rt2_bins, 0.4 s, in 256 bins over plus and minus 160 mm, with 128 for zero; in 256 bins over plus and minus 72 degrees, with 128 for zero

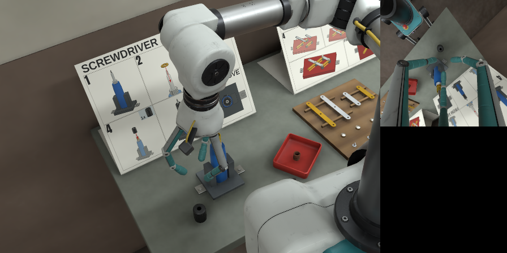R 362 82 168, 11 8 -99, 92 38 13, 43, tips 0 -28 199, 24 14 199, -24 14 200. Camera -134 211 816, 68 -17 -71, -34 -93 -10

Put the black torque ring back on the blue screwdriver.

0 122 135 88 122 133 155 193 128 128 128 128 128 128 128 128 128
